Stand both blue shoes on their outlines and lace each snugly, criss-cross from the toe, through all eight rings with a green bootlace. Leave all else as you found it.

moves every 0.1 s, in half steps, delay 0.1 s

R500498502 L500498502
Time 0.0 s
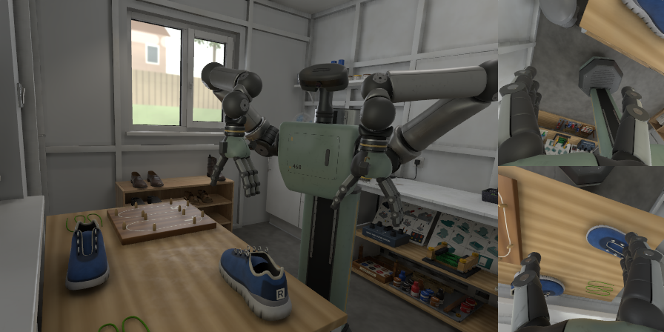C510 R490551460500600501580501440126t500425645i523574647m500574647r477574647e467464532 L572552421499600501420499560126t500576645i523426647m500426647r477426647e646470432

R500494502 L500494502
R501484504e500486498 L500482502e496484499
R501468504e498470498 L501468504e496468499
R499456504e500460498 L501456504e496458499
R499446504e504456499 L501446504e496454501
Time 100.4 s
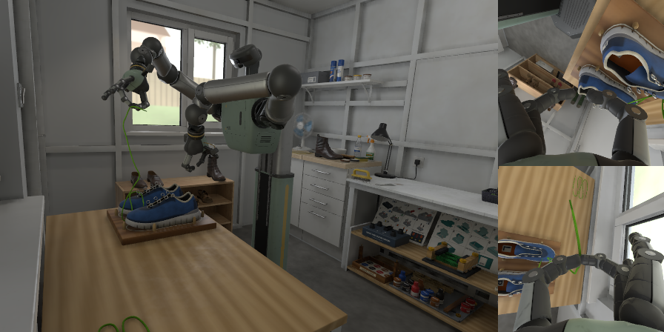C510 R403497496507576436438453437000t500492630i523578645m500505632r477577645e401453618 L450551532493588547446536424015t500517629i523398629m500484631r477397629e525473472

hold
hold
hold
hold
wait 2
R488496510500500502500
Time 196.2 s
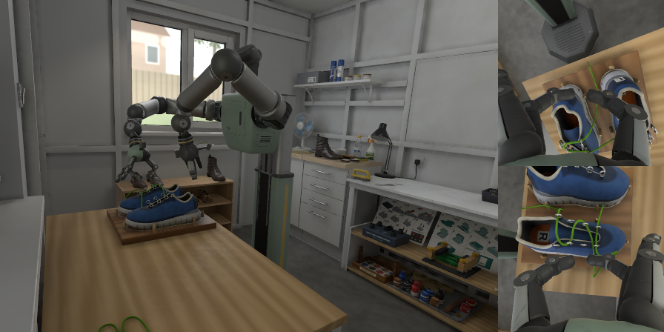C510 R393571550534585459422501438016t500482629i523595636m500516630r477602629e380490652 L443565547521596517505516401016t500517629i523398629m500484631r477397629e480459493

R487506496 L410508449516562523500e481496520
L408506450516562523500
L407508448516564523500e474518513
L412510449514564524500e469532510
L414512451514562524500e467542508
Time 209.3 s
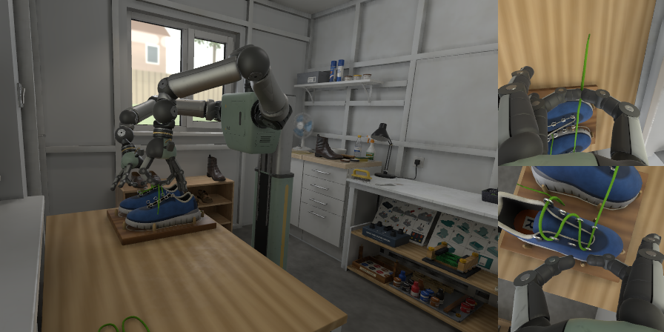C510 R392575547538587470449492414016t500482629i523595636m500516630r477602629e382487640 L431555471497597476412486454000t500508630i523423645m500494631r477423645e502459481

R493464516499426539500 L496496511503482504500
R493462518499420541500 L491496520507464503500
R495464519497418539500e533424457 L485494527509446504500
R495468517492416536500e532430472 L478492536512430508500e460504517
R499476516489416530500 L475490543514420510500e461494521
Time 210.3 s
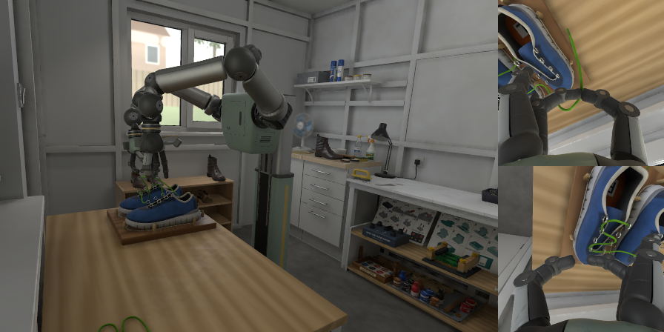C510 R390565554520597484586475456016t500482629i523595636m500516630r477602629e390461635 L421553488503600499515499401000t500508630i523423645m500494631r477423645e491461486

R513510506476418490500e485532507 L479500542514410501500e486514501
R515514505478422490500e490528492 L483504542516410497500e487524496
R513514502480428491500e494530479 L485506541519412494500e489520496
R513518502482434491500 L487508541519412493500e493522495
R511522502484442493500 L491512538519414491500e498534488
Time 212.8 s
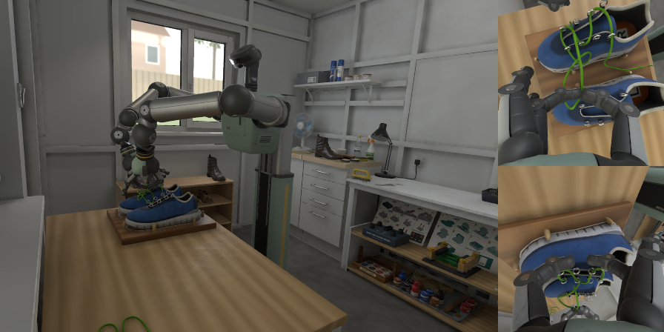C510 R395578555546589495575464555016t500482629i523595636m500516630r477602629e389476625 L407571516490588547598502518000t500508630i523423645m500494631r477423645e489488479

L497514507505514503500
L499508506
hold
hold
hold
hold
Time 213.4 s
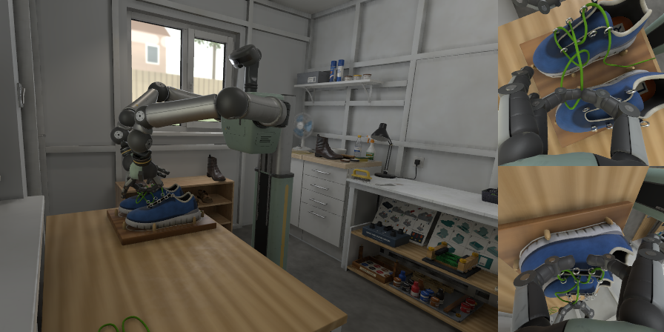C510 R395578555546589495575464555016t500482629i523595636m500516630r477602629e389476625 L407573517492586550599503512000t500508630i523423645m500494631r477423645e487490480

L501502504
L501506506
L503508508
L503508506
hold
hold
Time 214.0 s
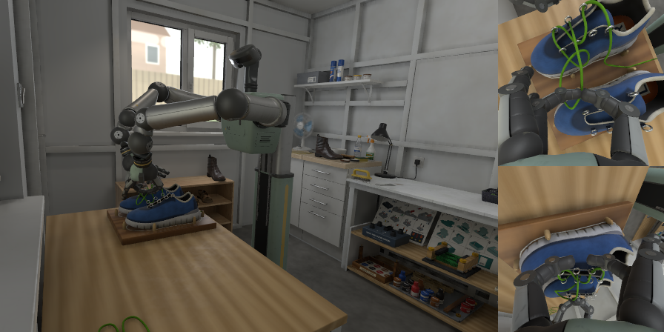C510 R395578555546589495575464555016t500482629i523595636m500516630r477602629e389476625 L407576517492586550599503512000t500508630i523423645m500494631r477423645e487491480

hold
hold
hold
L499500508
L498502513
L497502515
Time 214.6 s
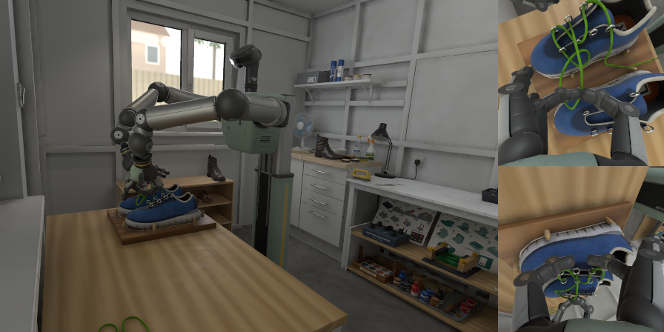C510 R395578555546589495575464555016t500482629i523595636m500516630r477602629e389476625 L407576518492586550599503512000t500508630i523423645m500494631r477423645e486491480

L495500515
L495500517
L495500515e486496511
L498498511
hold
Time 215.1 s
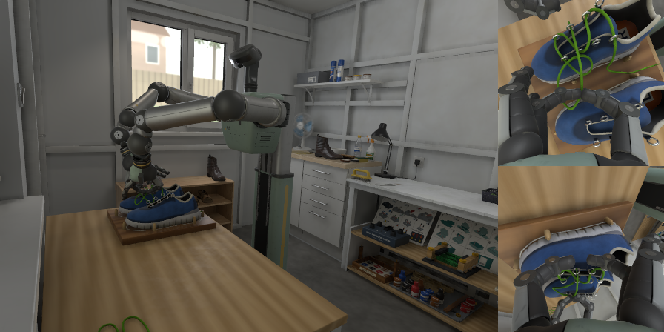C510 R395578555546589495575464555016t500482629i523595636m500516630r477602629e389476625 L405576522492587549599503512000t500508630i523423645m500494631r477423645e484491481

L500498502
hold
hold
hold
L507494507495494497500
L510488512489486494500
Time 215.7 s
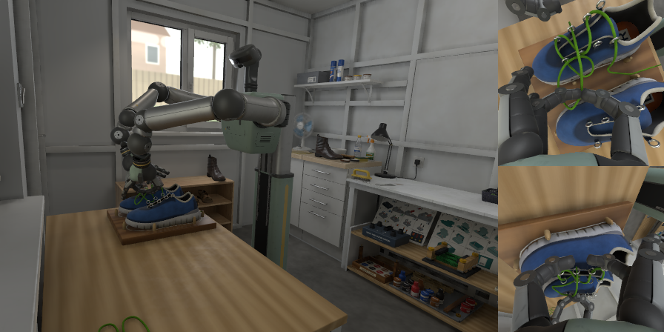C510 R395578555546588495575464555016t500482629i523595636m500516630r477602629e389476625 L406576522492588547599501515000t500508630i523423645m500494631r477423645e484491481

L515482516482478491500
L518480519480474489500
L518480521478472490500
L516480520478474490500
L507482515482486491500
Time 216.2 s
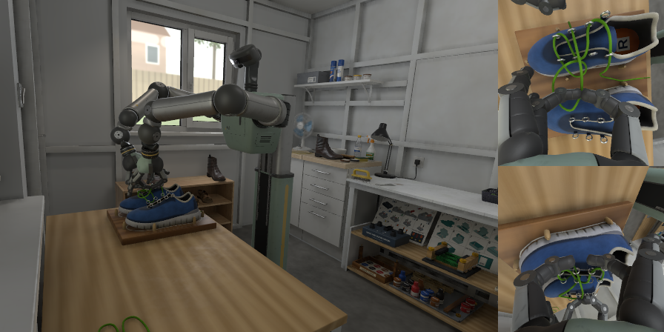C510 R395578555546589495575464555016t500482629i523595636m500516630r477602629e389476625 L409571526491595530593497537000t500508630i523423645m500494631r477423645e484486481

L499490508488500492500
L486496501493518495500
L477500494498532498500
L472500491500538500500
L474502490502536502500e461488533
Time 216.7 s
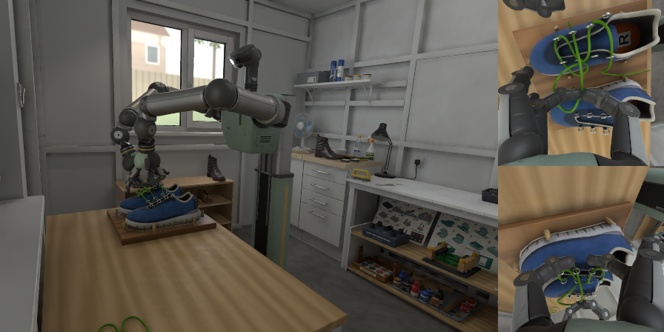C510 R395578555546588495575464555016t500482629i523595636m500516630r477602629e389476625 L405571526499597525598496520000t500508630i523423645m500494631r477423645e475483488

L481506497507526505500
L491514504515514505500
L498524511524502508500
L502528514528492509500
L506526513526490508500
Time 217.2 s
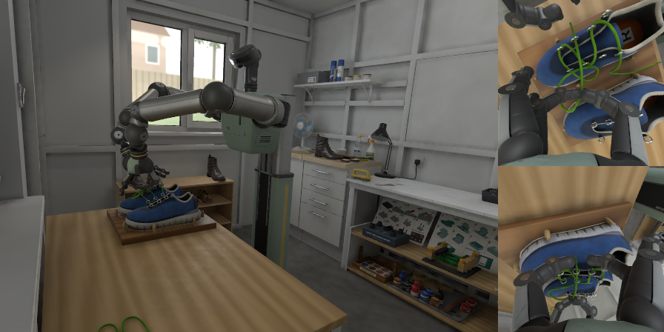C510 R395578555546589495575464555016t500482629i523595636m500516630r477602629e389476625 L402576527496592540600500509000t500508630i523423645m500494631r477423645e477488487

L504518511519492507500
L501508508511494504500
hold
hold
L502498502
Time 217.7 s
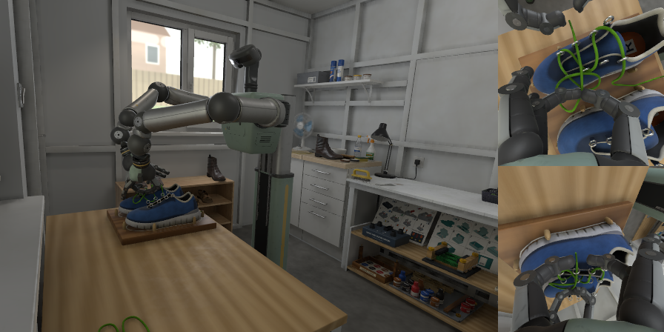C510 R395578555546588495575464555016t500482629i523595636m500516630r477602629e389476625 L402578528492587548599502514000t500508630i523423645m500494631r477423645e480493483

hold
hold
R502502498501504508500
R501504494501508516500t500502500i500508493m500499500
R503508493501508516500i500507494m500498500r500500501
R505510495500506512500t500504499i500505496m500495498r500497503
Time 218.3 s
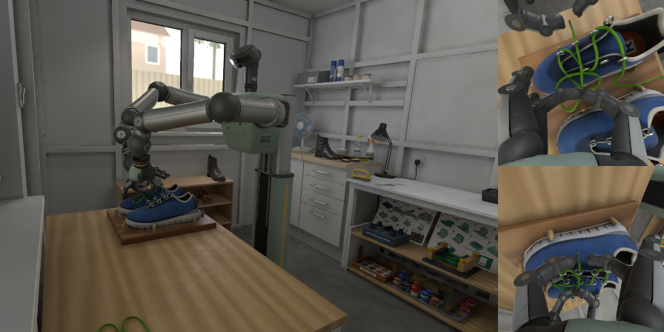C510 R395580554538592494580470551014t500483629i523597634m500515630r477602629e389475625 L402578528492587548599502514000t500508630i523423645m500494631r477423645e481493483

R504508497501502506500t500501500i500505495m500500501r500501500
R502502500t500502499i500503497m500497499r500499501
Rt500500501i500504496m500501501r500501499
Ri500504497m500499501
Rt500504501m500496501
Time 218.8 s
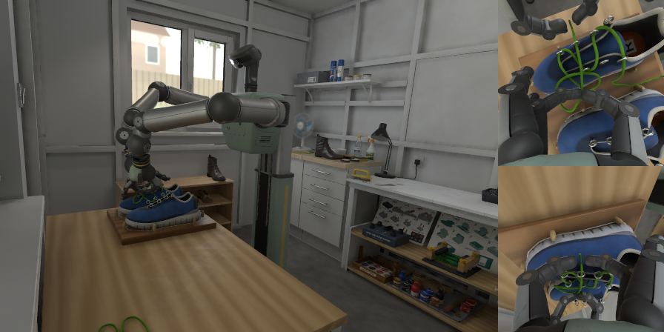C510 R395581553536593494582472550010t500485629i523599632m500513630r477600631e389475624 L402578528492587548599502514000t500508630i523423645m500494631r477423645e481493483

Rt500505500
Rt500505500m500495500
Rt500505500m500495500
Rt500504500m500495500
Rt500504500
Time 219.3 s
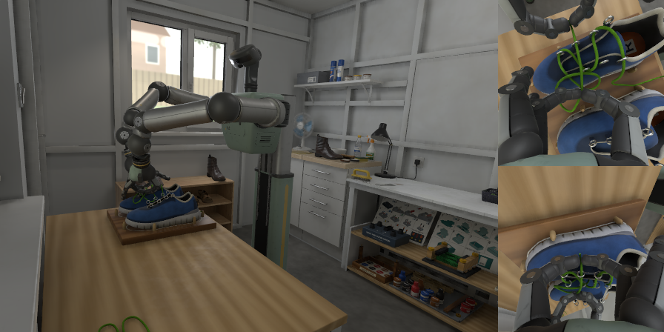C510 R395581553536593494582472550000t500491629i523603629m500507631r477600632e389475624 L402578528492587548599502514000t500508630i523423645m500494631r477423645e481493483

Rt500504500m500494500
Rt500505499m500494499
Rt500503499m500496499
Rt500505496i500498501m500492494r500502498
Rt500508494i500495504m500487491r500499501
Rt500511492i500494505m500483487r500495504
Ri500494505m500483488r500493505
Ri500494505r500493505
Ri500494505r500493505
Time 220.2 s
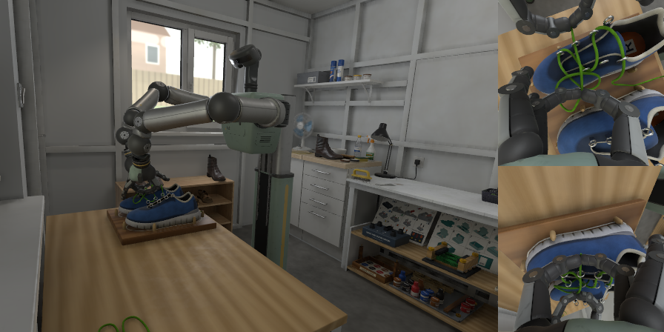C510 R395581553536593494582472550000t500492630i523596634m500505632r477594636e389475624 L402578528492587548599502514000t500508630i523423645m500494631r477423645e481493483

Ri500493505r500493504 Lt500491494m500515491
Ri500493504r500493504 Lt500493495m500512493
Ri500495503r500494503 Lt500495496m500510494
Ri500495503r500494503 Lt500495497m500508496
Ri500493504r500494503 Lt500496497i500498499m500507496r500497499
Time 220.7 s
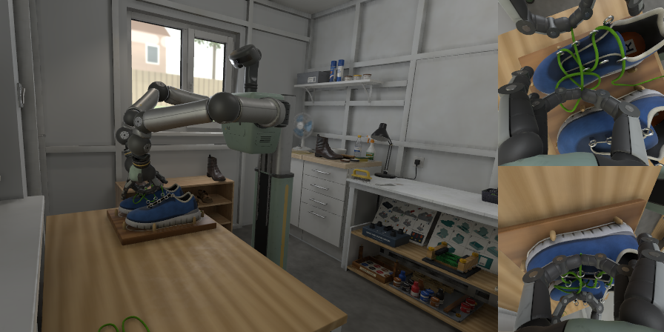C510 R395581553536593494582472550000t500492630i523587641m500505632r477584642e389475624 L402578528492587548599502514000t500509630i523423645m500494632r477423645e481493483

Ri500494503r500494503 Li500495498m500506497r500494498
Lt500496498i500492496r500492497
Ri500497501r500497501 Lt500497498i500491495m500505497r500492496
Ri500497501 Li500491495r500492496
R501498504i500497501 Li500492495r500493495
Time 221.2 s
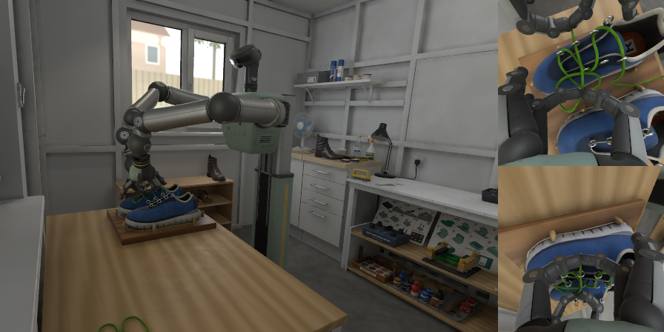C510 R395581553536593494582472550000t500492630i523579644m500505632r477578645e389475624 L402578528492587548599502514000t500509630i523412640m500494632r477411640e481493483

R496500513498500498500 Li500493496m500504498r500494496
R492502524 Li500495497r500495496
R484506546495498497500 Li500496497
R477508563493496497500e478518557 Lr500497498
R475508565491496508500e478508571 Li500498498r500498498
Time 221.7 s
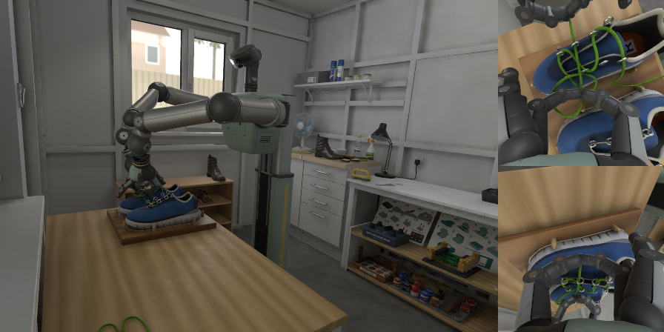C510 R391582561538592491580472553000t500492630i523578645m500505632r477577645e385476633 L402578528492587548599502514000t500508629i523406636m500495632r477406636e481493483

R482508558491498520500e487496563 Lr500498499
R493504540494500521500e492494548 Li500498499
R498502525497500517500m500484489e495504527 Lr500499499
R500498510t500506495i500505498m500489492r500506498
Rt500498497i500516491m500500496r500513493
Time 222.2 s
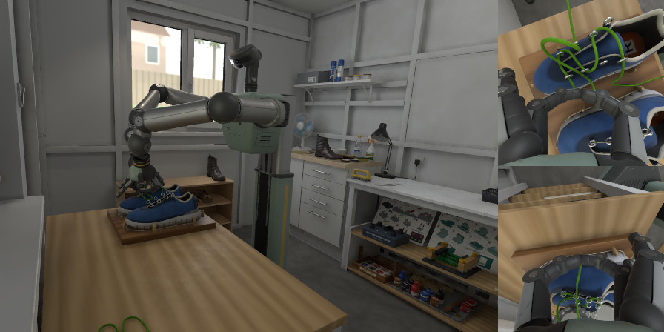C510 R388584571525596487583486554000t500492630i523578645m500505632r477579645e383476646 L402578529492587548599502514000t500508629i523403634m500494632r477404635e481493483

R500496502t500492499i500518489m500509498r500518489 Lr500499499
R502494500t500491499i500520487m500510499r500517488 Li500499499
R505488493t500491500i500513490m500511500r500513491
R509482484t500495501m500505501
R515476469502502500500t500498500r500505496 Lt500499499i500501500m500503498
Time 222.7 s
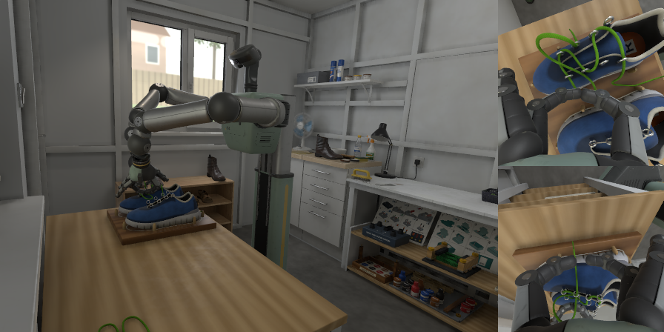C510 R389581569525596487583486554015t500483629i523601630m500516630r477600631e383475645 L402578529492587548599502514000t500508629i523403634m500494632r477404634e481493483

R520472454506506497500 Li500501500
R522478451513512492500 Lm500502498
R521488458518516487500 Lt500499499
R515494471516514487500 Li500499500
R509496484511510492500
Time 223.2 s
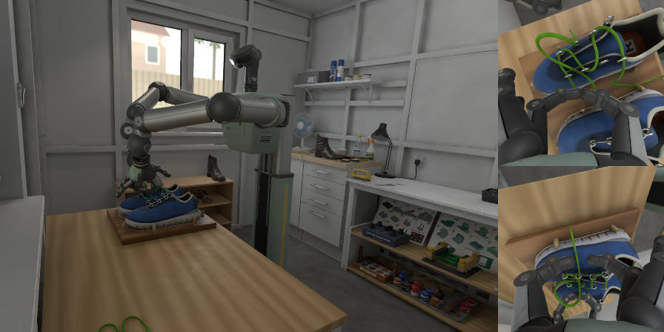C510 R394577558531595495586474543016t500482628i523602629m500516631r477602629e387475630 L402578528492587548599502514000t500508629i523403634m500494631r477404634e481493483

R505498493
hold
R501498504500500500500
hold
hold
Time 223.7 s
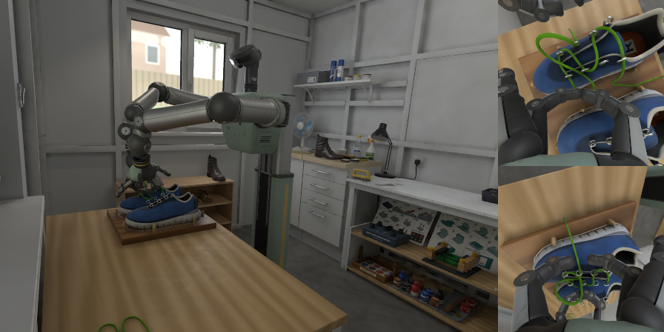C510 R394577557533594497587471541016t500482628i523602629m500516631r477602629e387475628 L402578528492587548599502514000t500508629i523403634m500494631r477404634e481493483

hold
hold
R502498502
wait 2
R502504498496500499500 Lt500500499
R503508493489500496500
R504514491480500491500
R506518487474500489500
R508522486472500489500 Lt500499500
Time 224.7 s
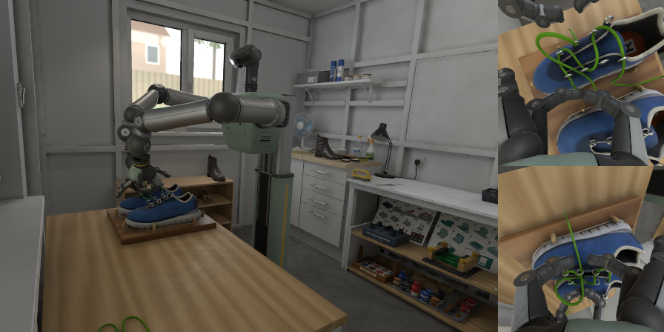C510 R395579555537592487585472544016t500482628i523602629m500516631r477602629e384481634 L402578528492587548599502514000t500509629i523403634m500494631r477404634e481493483

R507522484474500490500t500502500m500498500
R508518488483500495500i500500501m500497499r500499501
R509516492t500504499i500497503m500494498r500496504
Rt500501500i500500501m500499499r500501500
R504502499m500501501
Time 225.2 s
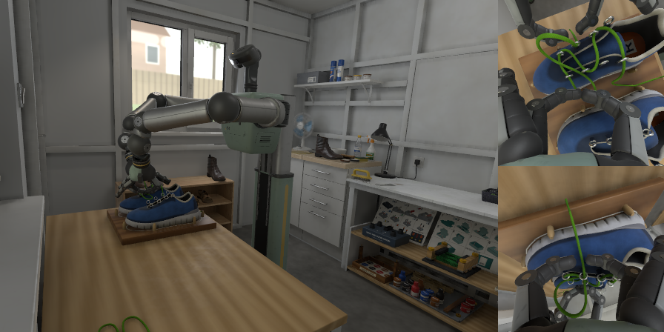C510 R397585551542587474584474548010t500485628i523601630m500512630r477601630e382488639 L402578529492587548599502514000t500509629i523403634m500494631r477404634e481493483

R502498502t500500501i500501499m500500501
Rt500504501m500496501r500501499
hold
Rt500505500m500495500
Rt500505500m500495500 Lt500498500
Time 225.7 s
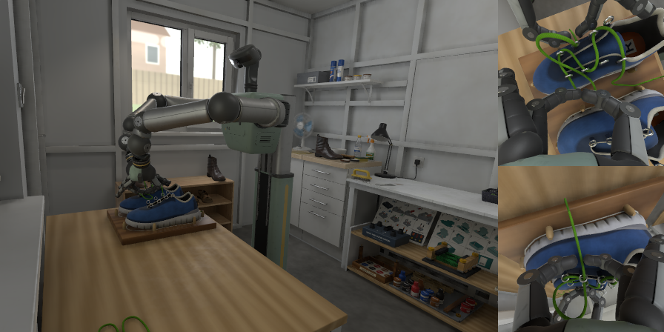C510 R397585551542587473584474548004t500488629i523600632m500509631r477601631e382488639 L402578528492587548599502514000t500509629i523403634m500494631r477404634e481493483

Rm500495500
Rt500504500m500496500 Lm500503499
Rt500504500m500495500 Lt500499499
Rt500505500m500494500
Rt500505499m500494499 Lt500499499
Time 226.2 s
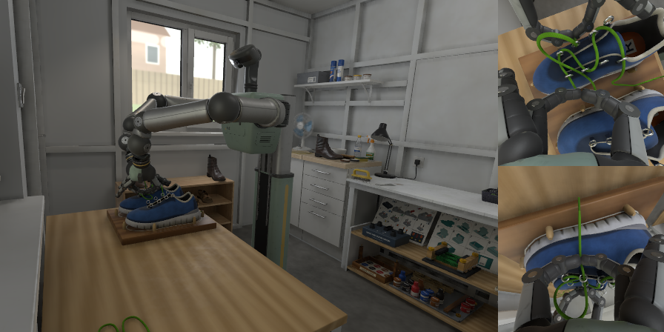C510 R397585551542587473584474548000t500491630i523600632m500506632r477601631e382488639 L402578528492587548599502514000t500509629i523403634m500494631r477404634e481493483

Rt500503498m500496497
Rt500507495i500501499m500489493r500499500
Rt500510492i500497502m500484489r500496503
Rt500511492i500494505m500482488r500493505
Ri500493505r500494505 Lm500502498
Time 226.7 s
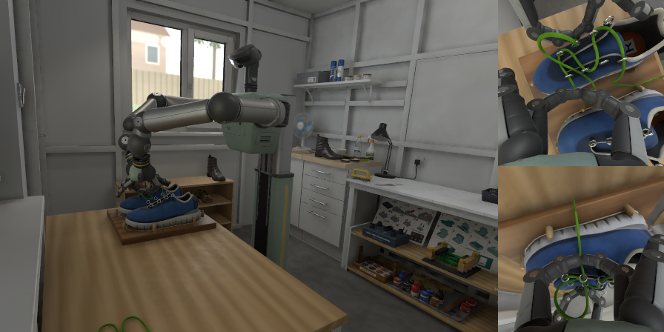C510 R397585551542587473584474548000t500492631i523597634m500505633r477596635e382488639 L402578528492587548599502514000t500509629i523403634m500494631r477404634e481493483

Ri500495503r500496503
R502498502500500498500i500496502
R501494508501496496500i500494503r500499501 L501500504502496502500t500501499i500499499m500499499r500498499
R499488514504490491500i500493504r500499501 L499500506504492501500t500506500i500497497m500494500r500496497
R496482521510482486500i500493504 L497498509506490501500t500509501i500495496m500490500r500494496
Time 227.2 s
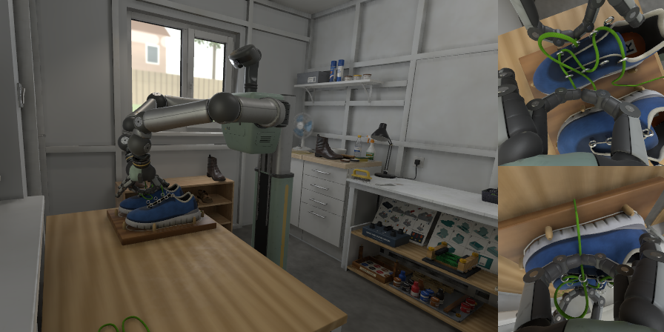C510 R397584552545586475582472550000t500492631i523588640m500505633r477590639e383487638 L402578529490587549599502516000t500509629i523403634m500494631r477402633e482494483

R495480529515474481500i500493504 L496498511508486501500t500508500i500495496
R494476536516472479500i500494503 L496500511508484501500
R493472542517474483500 L496500511508484501500t500502500m500498500
R487470551518482497500i500497501 L498498511506486501500
R483472564519490513500 L497496509507488503500
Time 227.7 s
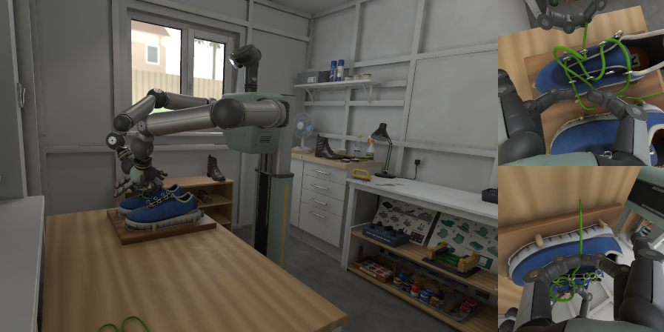C510 R394578561560580498564453560000t500492631i523579645m500505633r477589640e388480625 L400578531483583553596501529015t500517629i523397629m500485631r477398630e485499481

R485478564517500525500 L499498506
R488486555512506530500
R487490549508510533500
R486492545506512535500 L500498502
R487492543507512537500
